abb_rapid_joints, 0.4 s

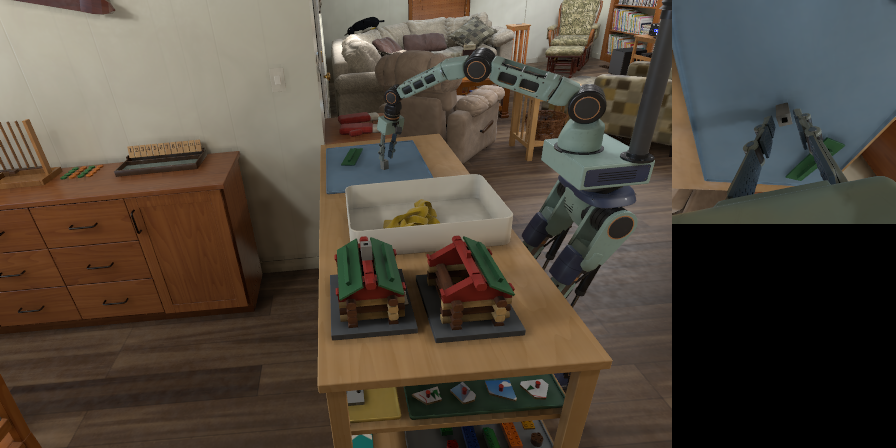R joints 27 65 -13 51 5 51 27, 627 -428 78, 12 -23 -96, 87 49 -1, 35. Torso joints 390. Base. Camera 848 1384 764, 2 -87 -49, -100 3 -9
MoveAbsJ [27.4,64.9,-12.7,51.4,4.8,50.9,26.8], vmax, fine, tool0;
g_MoveTo 35.2;
Set_torso [389.6];
Set_base [0.0,0.0,0.0];

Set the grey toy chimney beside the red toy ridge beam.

MoveAbsJ [27.6,66.1,-13.0,49.7,4.9,51.3,27.7], vmax, fine, tool0;
